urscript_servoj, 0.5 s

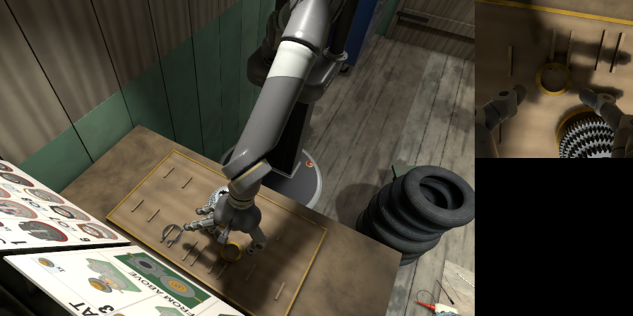R joints -35 47 -26 88 10 50 75, 691 181 68, 15 -2 -99, 7 -100 3, 71, tips 0 -49 173, 30 124 158, 0 45 175, -30 124 158. Torso joints 755. Camera 1004 364 861, -55 -31 -77, -51 86 2
servoj([-0.6153, 0.8174, -0.4553, 1.5278, 0.1700, 0.8667, 1.3116])
rq_move(136)
set_thumb([0.000, -0.049, 0.173])
set_index([0.030, 0.124, 0.158])
set_middle([0.000, 0.045, 0.175])
set_ring([-0.030, 0.124, 0.158])
set_torso([0.755])

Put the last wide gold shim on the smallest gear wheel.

servoj([-0.6112, 0.8621, -0.4525, 1.5050, 0.1823, 0.8505, 1.3304])
rq_move(171)
set_thumb([0.000, -0.037, 0.167])
set_index([0.030, 0.123, 0.158])
set_middle([0.000, 0.031, 0.169])
set_ring([-0.030, 0.123, 0.158])
